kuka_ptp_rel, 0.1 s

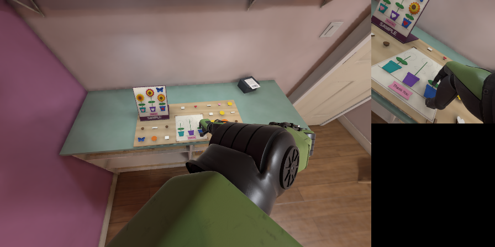R joints -40 50 108 -39 80, 302 -415 32, 9 8 -99, 82 -57 2, 24, tips 15 20 124, 15 73 125, 7 44 69, -10 41 61. Torso joints 814. Base. Head -46 57. Camera 98 -51 756, 37 -39 -84, -72 -69 0

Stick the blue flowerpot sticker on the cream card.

PTP_REL {A1 -0.57, A2 0.85, A3 0.77, A4 -0.48, A5 0.66}
GRIP(25.9)
SET_index({index_x 0.0, index_y 1.1, index_z 0.0})
SET_middle({middle_x 0.0, middle_y 0.0, middle_z 1.4})
SET_ring({ring_x 0.0, ring_y -0.5, ring_z 1.9})
